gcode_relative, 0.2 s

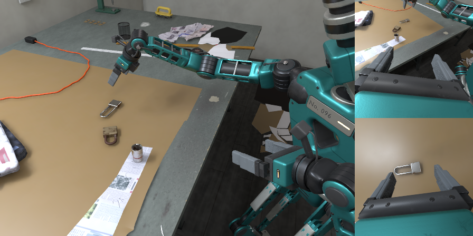R 554 -632 163, 38 -39 -84, -72 -70 0, 94. L 386 46 276, 15 -91 -39, -99 -11 -12, 94. Camera 731 385 720, -32 -72 -61, -92 40 1

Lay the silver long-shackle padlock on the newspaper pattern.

T1 G91 G1 X0.2 Y0.1 Z-22.9
T2 G91 G1 X0.1 Y0.0 Z-22.9
